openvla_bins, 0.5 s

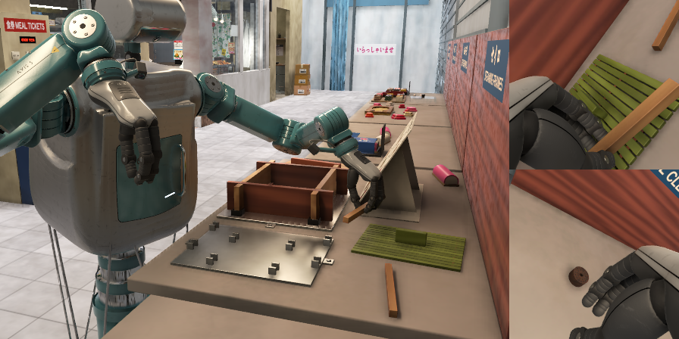R -174 3 739, 0 97 24, 66 18 -73, 25, tips 15 27 124, 21 67 125, 4 67 125. L 268 91 1210, 1 97 25, -80 -15 58, 9, tips 15 -35 124, 22 -58 125, 4 -58 125. Base. Camera 456, 0 -97 -25

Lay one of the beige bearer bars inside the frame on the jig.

128 128 128 128 128 128 68 128 128 128 128 128 128 128 128 128 63 82 161 135 195 146 0 128 128 128 128 128 128 128 128 128 128 128 128
